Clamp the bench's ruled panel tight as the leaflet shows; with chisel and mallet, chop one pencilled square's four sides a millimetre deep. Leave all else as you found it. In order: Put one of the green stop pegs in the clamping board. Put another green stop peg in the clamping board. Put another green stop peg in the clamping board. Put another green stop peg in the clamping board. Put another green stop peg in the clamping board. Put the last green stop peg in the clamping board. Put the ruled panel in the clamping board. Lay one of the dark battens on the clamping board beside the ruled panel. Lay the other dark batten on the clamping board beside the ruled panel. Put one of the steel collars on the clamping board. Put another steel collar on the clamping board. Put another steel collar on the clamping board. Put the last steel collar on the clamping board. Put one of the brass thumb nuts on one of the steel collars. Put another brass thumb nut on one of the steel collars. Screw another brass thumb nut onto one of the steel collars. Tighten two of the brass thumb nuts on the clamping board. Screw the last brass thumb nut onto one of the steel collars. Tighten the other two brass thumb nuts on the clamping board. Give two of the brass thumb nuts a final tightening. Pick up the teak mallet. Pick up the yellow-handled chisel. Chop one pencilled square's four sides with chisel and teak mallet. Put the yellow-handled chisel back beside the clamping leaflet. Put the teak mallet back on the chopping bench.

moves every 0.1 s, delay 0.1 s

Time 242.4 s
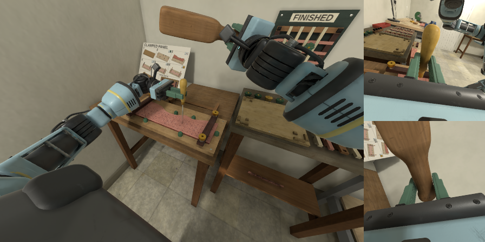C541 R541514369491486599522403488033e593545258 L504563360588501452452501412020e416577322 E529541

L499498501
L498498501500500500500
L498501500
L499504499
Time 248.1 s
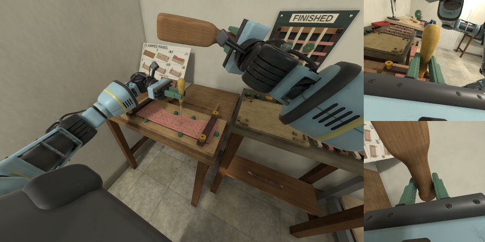C541 R538516368490487599522403489034e592546258 L503562358588503452452500412020e412577321 E529541

L500506500
L500506499500500501500
L500507499501500502500
hold
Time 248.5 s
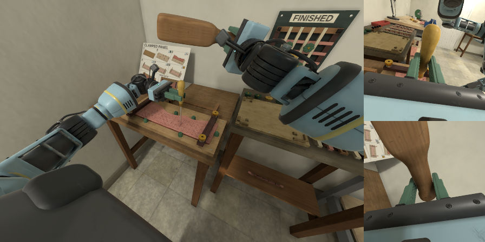C541 R538516368490486599522403489034e592546258 L503564358588503452452501412020e412577321 E529541

hold
hold
R486572496490501482500
R477620491483501469500e503521498
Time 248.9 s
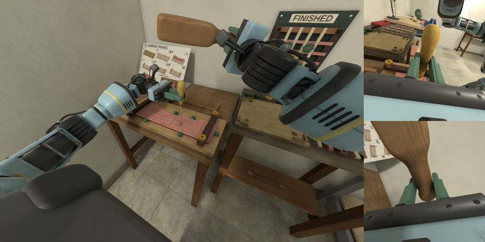C541 R538518368491488599519402490034e592546258 L503564358588503452452501412020e412577321 E529541

R493533497496500493500e502506499
R512421505510499522500e498484502
R503479501502500503500e501490500
R487576494489500481500e500513500
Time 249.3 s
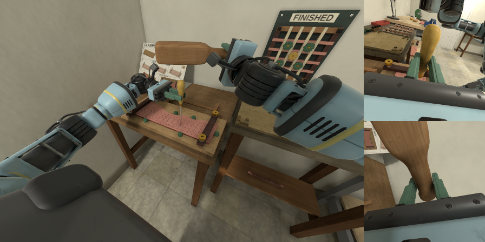C541 R536523367490491599513401492034e593547258 L503563358588503452452501412020e412577321 E529541

R497527501497500495500e500510500
R512423506511499522500e497488502
R503480501502500503500e501490500
R487577494489500481500e501514499
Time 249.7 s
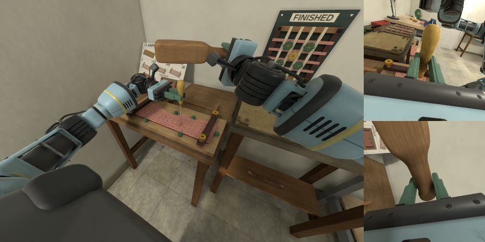C541 R535527367490494599510401495034e593546258 L503563358588504452452502412020e412577321 E529541

R497528501497500495500e500511500
R512423506510499522500e498488501
R503480501502500503500e500493500
R487576494489500482500e501514499
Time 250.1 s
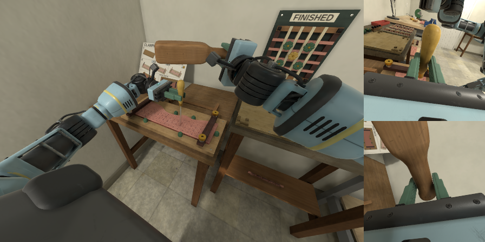C541 R536523367490491599513401492034e593547258 L503564358588503452452501412020e412577321 E529541

R497528501497500495500e501510499
R513424506510499521500e499487501
R504480501502500503500e502491499 L500507500500500502500
R487578494489501482500e501515499
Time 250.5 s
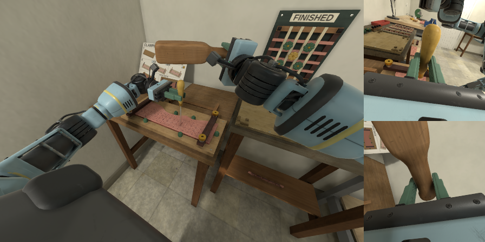C541 R536522367490491599513401493034e593547258 L503563357588503452452501412020e412577321 E529541

R496527500498500496500e500510500
R511424506510499522500e498488501
R504480501501499503500e502490499
R487578494489500481500e501514499
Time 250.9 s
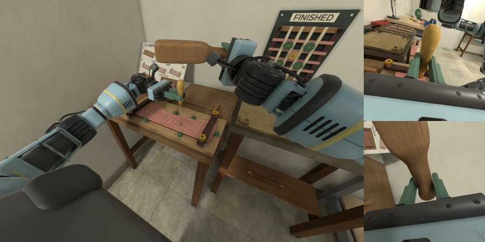C541 R535527367490495599509401496034e593546258 L503564358588504452452501412020e412577321 E529541

R497528501498500495500e500512500
R511424506510499522500e497489502
R503480501501500503500e500492500
R487577494489500482500e501513499
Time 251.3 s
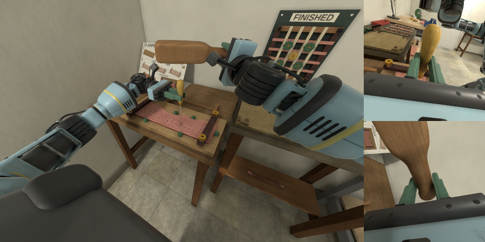C541 R535527367490495599509401496033e593547258 L503564358588504452452501412020e412577321 E529541

R497528500497500496500e502508499
R513425505511499521500e498489502
R503480501502500502500e501493499
R488576495489501481500e500514499
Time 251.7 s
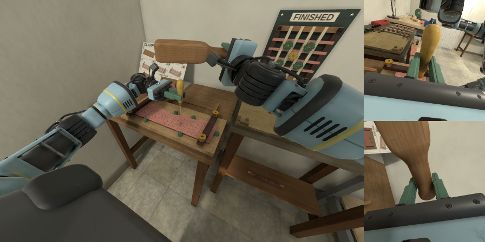C541 R536527367490494599509401495033e593547258 L503564358588504452452501412020e412577321 E529541

R497528501497500495500e500510500
R512424506510499522500e499487501
R503481501502499503500e501492500
R487577494489500482500e501514499
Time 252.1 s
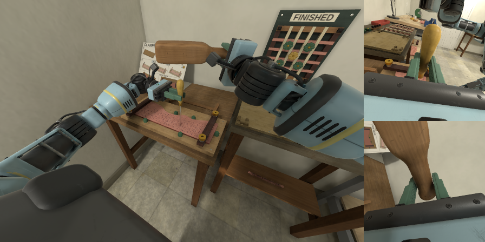C541 R537522367491491599512401492034e592547258 L502563358588504452452501412020e412577321 E529541

R497527500497500495500e501510499
R514412506512499525500e497485502
R516406505512499523500e496478503
R506461500
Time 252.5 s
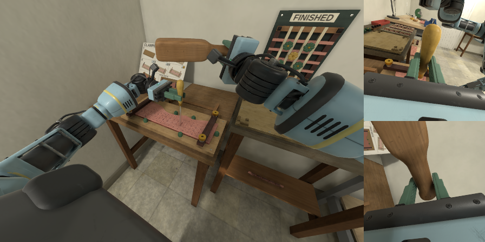C541 R537518368491488599517402490034e592547258 L502563358588504452452501412020e412577321 E529541

hold
R501500502501500502500
R500500501
R500500500500500503500
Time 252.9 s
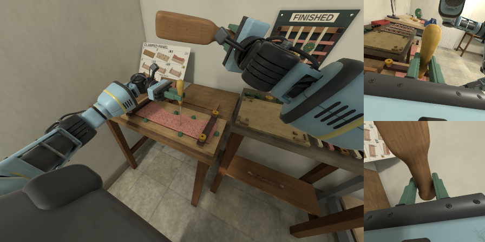C541 R538515368491486599520403488033e592545258 L502563358588504452452501412020e412577321 E529541

hold
R501500500 L501505500
R506500499 L501500500499500501500
R511500497 L502495499499500500500
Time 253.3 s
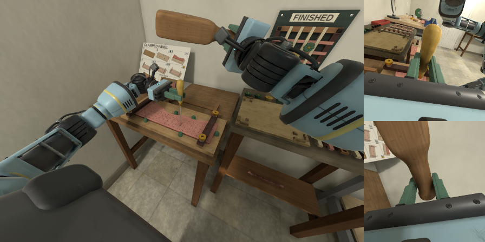C541 R538515367491486599521403488033e592545258 L503563358588504452452501412020e412577321 E529541

R513499495 L511493493500500500500
R511499495500500502500 L519494488501500501500
R508499497 L515500491501500502500
L506504497
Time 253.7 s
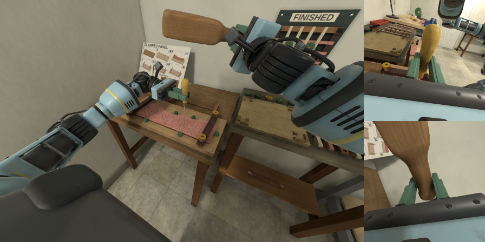C541 R543515366491486599522403488033e596546256 L508561354588505452452500412020e413577321 E529541

L500506500
L499506500
L500506500
L500506499501500502500
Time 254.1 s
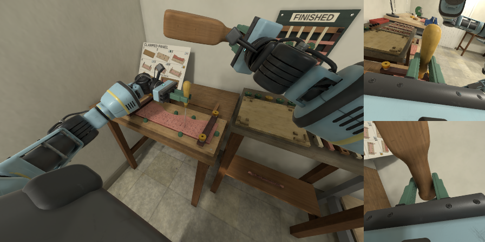C541 R543515366491486599521403488033e596546255 L508563354588506452452500412020e413577321 E529541

L500507500
hold
hold
R487573493490501483500e507512495
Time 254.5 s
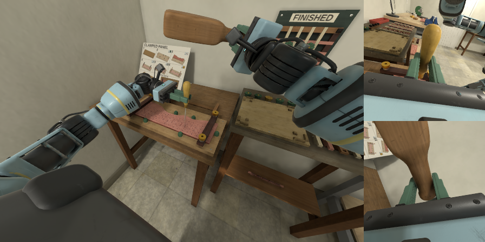C541 R543515366491486599521403488033e596546255 L508563354588506452452501412020e413577321 E529541

R479622486483501470500
R495535494495500493500
R511421504510498522500e499484501
R503479501501499503500e502488499 L500507500
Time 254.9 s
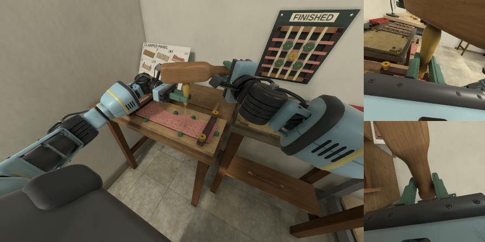C541 R540533363490496599506400497034e598552254 L508563354588506452452500412020e413577321 E529541

R488576494489500481500e501513499
R497528501498500495500e500511500
R512423506511499521500e497490502
R503480501501500503500e500492500
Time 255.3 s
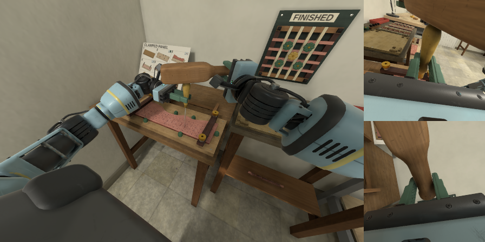C542 R540533363490496599506400497034e598551253 L508563354588506452452500412020e413577321 E529541

R487577494489500482500e501512499
R497528501497500495500e500510500
R513424506510500521500e498487502
R503480501502500503500e501490500
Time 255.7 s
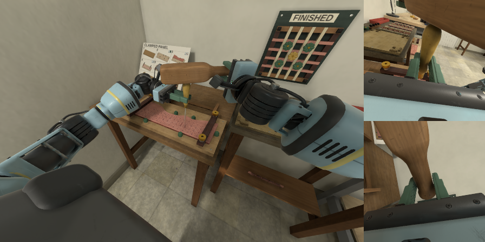C542 R540533363490497599506400497034e598551253 L508564354588506452452500412020e413577321 E529541

R487577494489500482500
R497527501497500496500
R513423506510499522500e497490502
R503480501502499503500e501492499
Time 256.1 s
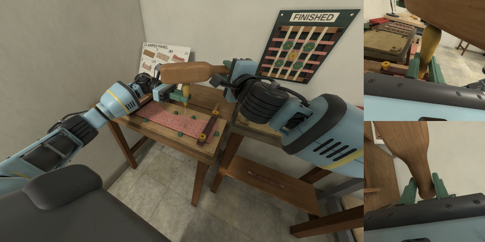C542 R540533363490497599506400497034e598551253 L508563354588506452452500412020e413577321 E529541

R487576494490500482500e501512499
R496529500497500495500e500510500
R513424506510499522500e498488502
R504480501502500504500e501490500
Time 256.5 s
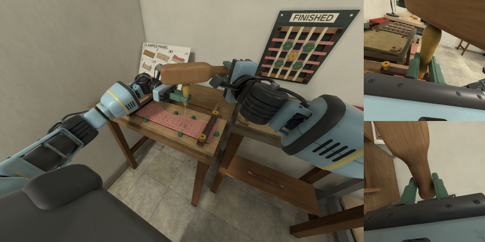C541 R541527363490493599511401494034e598548254 L508564354588506452452500412020e413577321 E529541

R487577494489501482500
R496527500497500495500
R512423506510499521500e497490502
R504480501502500503500e501492499
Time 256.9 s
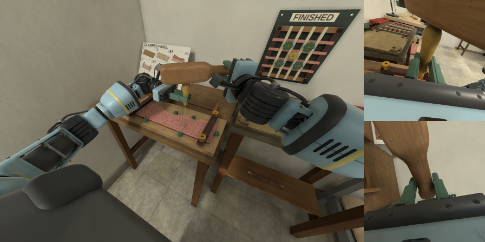C542 R541527363490493599510401494034e598548254 L508564354588506452452500412020e413577321 E529541

R487576494489500482500e501512499
R496529501497500496500e500510500
R512424506510499522500e498487502
R503480501502499503500e502490499
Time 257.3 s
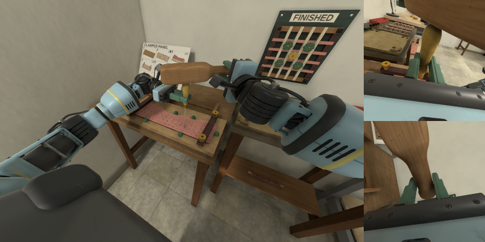C542 R540533363490497599506400497034e598551253 L508564354588506452452500412020e413577321 E529541

R487577494489500481500e501514499
R497528501497500495500e500511500
R512424506510499522500e497490502
R503481501502500503500e501493499
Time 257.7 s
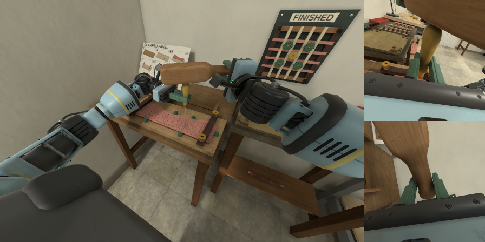C542 R541527363490493599510401495034e598548254 L508564354588506452452500412020e413577321 E529541

R487577493490501481500e501513499
R497529500498500495500e501508500
R514412507512499524500e496486503
R516407505511499522500e496479503
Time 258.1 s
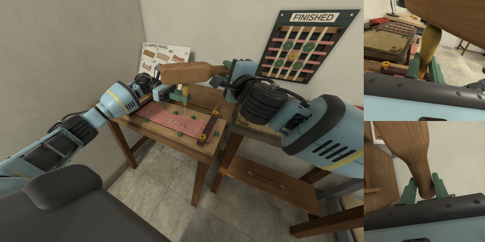C542 R542525363490491599511401492034e598547254 L508564354588506452452500412020e413577321 E529541

R506461500505499512500
R501499502501500503500
hold
R500500502 L500505500
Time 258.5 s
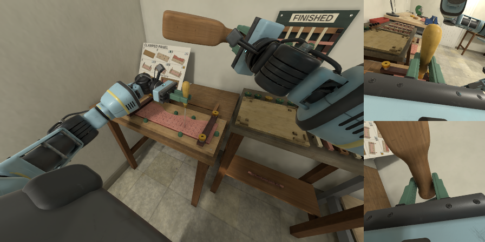C541 R543515364491486599520403488033e597546254 L508564354588507452452500412020e413577321 E529541

R503500506500500503500 L500500500500500500500
R506500511 L501495501499500500500
R505500509 L505493504
L507495507501501501500
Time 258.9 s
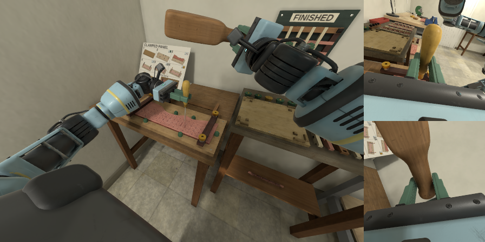C542 R545515367491486599521403488033e596546255 L509563354588506452452500412020e413577321 E529541

L505500505501501502500
L502504502
R499499500500500502500 L500506500
L500506500
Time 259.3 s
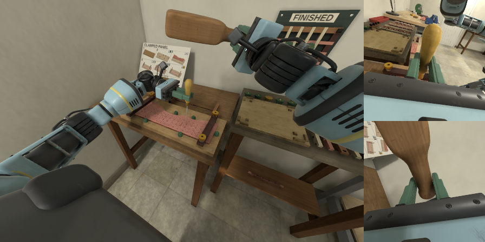C541 R545515367491486599521403488033e596546255 L510563356587508451451500413020e417576323 E529541

L500506500501499501500
L500507500
L500507500501500502500
hold
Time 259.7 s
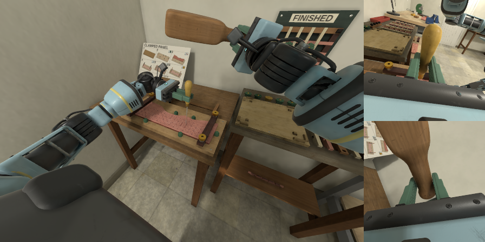C541 R545515367491486599522403488033e596546256 L511564356587508452452501412020e417576323 E529541

L500507501
hold
R499512499498500499500
R489573495490500482500e508512494
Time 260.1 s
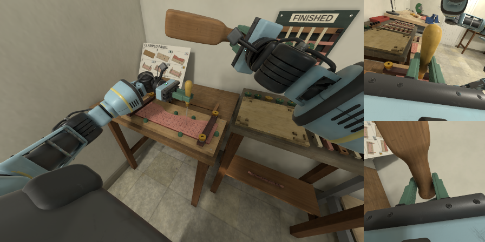C541 R544516367491486599521403489033e596546256 L511564356587509452452500413020e417576323 E529541

R483616492484501471500e507517495
R498528498496500495500
R512422505510499523500
R504478502502500505500e500493500
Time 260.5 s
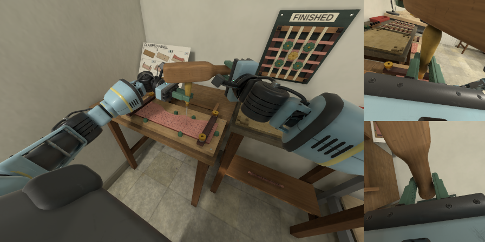C541 R542533365490496599507400497035e598550254 L510563356587509452452500413020e417576323 E529541

R487576494489500480500e502508498
R497526500496500495500
R512423506510499521500
R504480502501500503500e501490500
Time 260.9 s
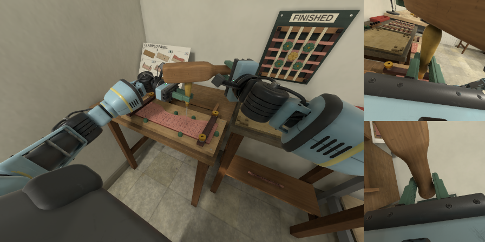C541 R542534365490496599506400497034e598551254 L510564356587509452452500412020e416576323 E529541

R488576494489500482500e502512498
R497526501498500495500e501508499
R512423507511499521500e497487502
R503480501501499504500e501491500
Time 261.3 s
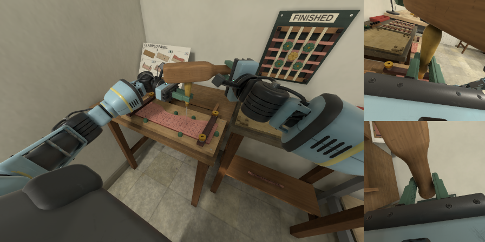C542 R543527366490493599510401494034e598547254 L510564356587509452452500413020e417576323 E529541

R487576493489500482500e501515499
R497528500498501495500e500510500
R512424507510499522500
R503480501501499503500
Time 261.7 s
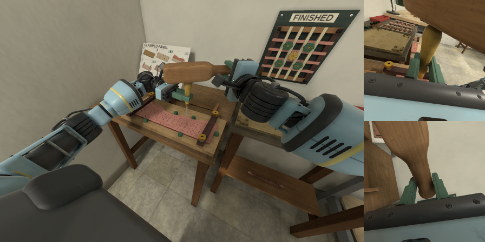C542 R542534365490496599506400497034e598551254 L510564356587509452452500412020e416576323 E529541

R487577493489500481500e502514498
R497528500498501495500e501509499
R512423507510500522500e497488502
R504480502501500503500e501490500
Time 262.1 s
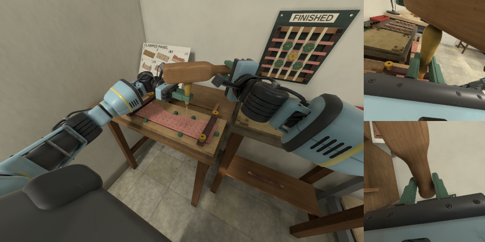C542 R542534365490496599506400497034e598551254 L510564356587509452452500412020e416576323 E529541

R487577494489500482500e502513498
R497528500498500496500e501511499
R511424506510499521500e497488502
R503481501501499503500e501491500
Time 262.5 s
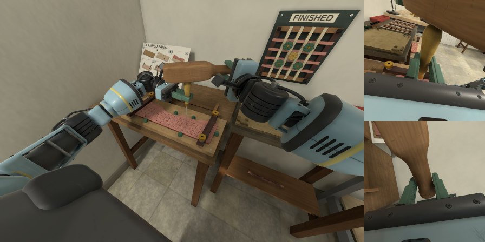C542 R542534365490496599506400497034e598551254 L510564356587509452452500412020e416576323 E529541

R487576494489500482500e502513498
R498528501498500495500e501511499
R512424506510499521500e497489502
R504482501501500502500e501491500
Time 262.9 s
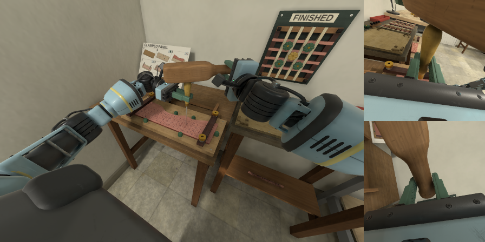C542 R542534365490496599506400497034e598551254 L510564356587509452452500412020e416576323 E529541

R487577493489501481500e501513499
R497528501498501495500e501510499
R511424506511499521500e497489502
R503481501501499503500e501491500
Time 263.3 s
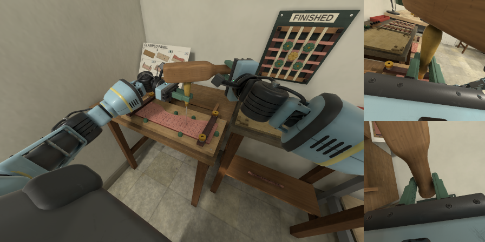C542 R542533365490496599505400496034e598551254 L510564356587509452452500412020e416576323 E529541

R487577494489500482500e502513498
R497528501497500495500e501511499
R514412507512499524500e496487503
R516407505512499523500e496480503
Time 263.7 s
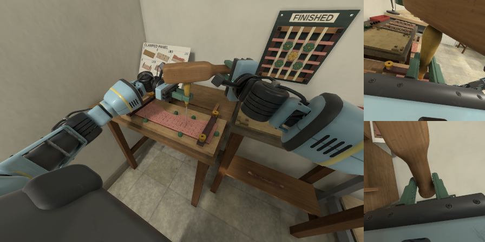C542 R543525366490492599511401493034e598547254 L510564356587509452452500412020e416576323 E529541

R506460500
hold
hold
R501500501500500503500
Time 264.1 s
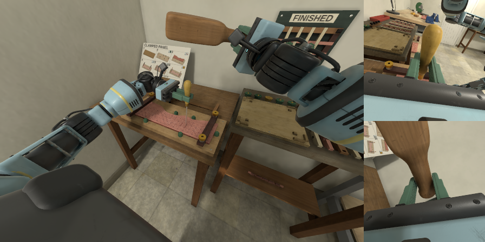C541 R545516366490486599520403489033e597545255 L510564356587509452452500412020e417576323 E529541

hold
hold
Le495494501
Le491487502
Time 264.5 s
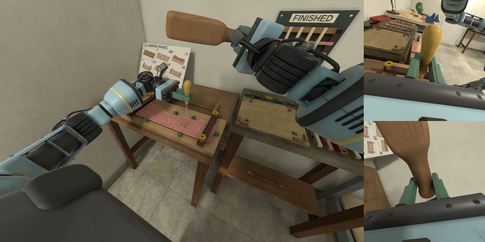C541 R545515366490486599521403489033e597546255 L510564356587509452452500412020e417576323 E529541

Le491483503
R500499500500500503500 Le493483503
Le493483502
Le494483502
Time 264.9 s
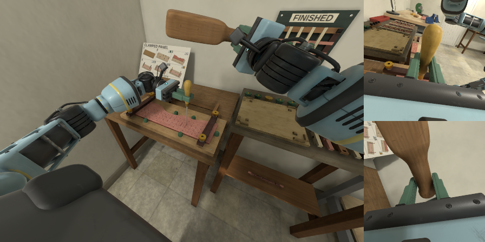C541 R545515366491486599522403489033e597546255 L511564356587509452452501413020e413569324 E529541

R500500501 Le495484502
Le496484502
Le497483502
L499507501e498484502
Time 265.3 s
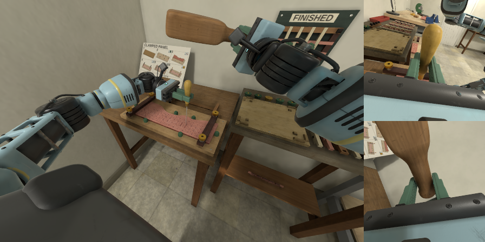C541 R545515366490486599522403489033e597546255 L511564356587509452452501412020e411562325 E529541

Le498483502
Le499483502
Le499483501
Le500483501
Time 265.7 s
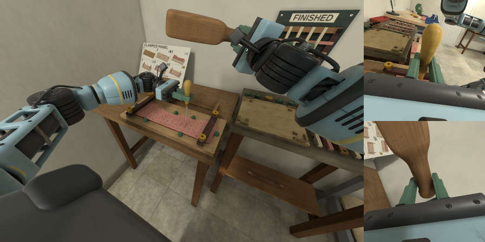C541 R545515366490486599522403489033e597546255 L511564356587508452451501413020e411555326 E529541

Le501484501
Le502484501
Le503483501
Le504482501
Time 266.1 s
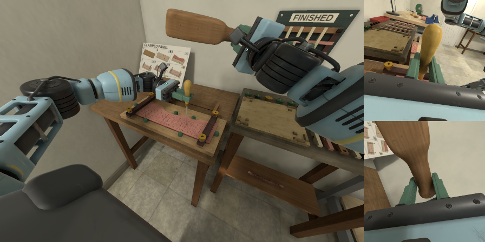C541 R545515366490486599522403489033e597546255 L511564356587508452452501413020e411548327 E529541

R500500503 L499506501500500502500e503486500
R498500508 L499500501500500501500e502490500
R497500511 L499496501499498500500
R497500508 L499494501499493500500
